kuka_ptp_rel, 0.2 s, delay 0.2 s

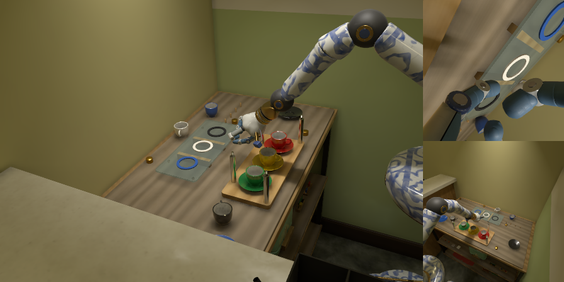R joints 1 51 1 93 -1 -6 -4, 734 -4 112, 67 0 -74, 74 8 67, 9, tips 0 0 147, 16 9 108, -17 10 108. Torso joints 575. Base. Camera 235 1040 839, 42 -74 -53, -89 -46 -7

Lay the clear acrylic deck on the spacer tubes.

PTP_REL {A1 0.22, A2 0.56, A3 0.22, A4 -0.67, A5 0.10, A6 -0.07, A7 0.23}
GRIP(9.8)
